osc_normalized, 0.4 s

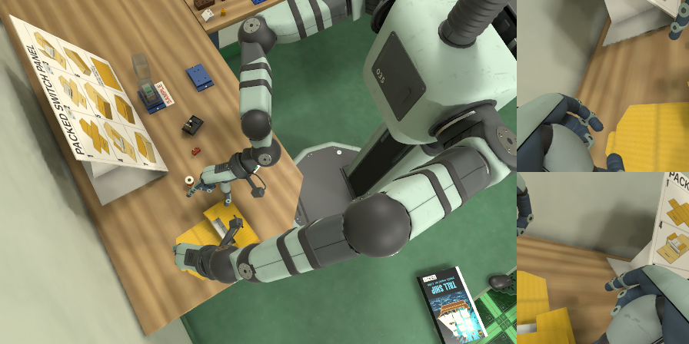R 558 47 60, 36 34 -87, 88 -43 20, 58, tips 16 -8 103, 13 89 104, 5 37 62, -9 34 55. L 620 173 69, -11 -9 -99, -89 44 6, 19, tips 14 -18 90, 14 -61 92, 5 -37 63, -8 -34 56. Base. Camera 568 332 947, -16 -33 -93, -95 31 5

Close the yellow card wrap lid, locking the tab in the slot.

[0.000, 0.000, 0.000, 0.000, 0.000, 0.000, -0.36, 0.000, 0.000, 0.000, 0.000, 0.000, 0.000, 0.000, 0.000, 0.000, 0.000, 0.000, 0.000, 0.183, -0.032, -0.043, 0.124, 0.075, 0.511, 0.67, 0.003, -0.012, 0.000, 0.003, 0.024, -0.003, 0.000, 0.000, 0.000, 0.000, 0.000, 0.000, 0.000, 0.000, 0.000]
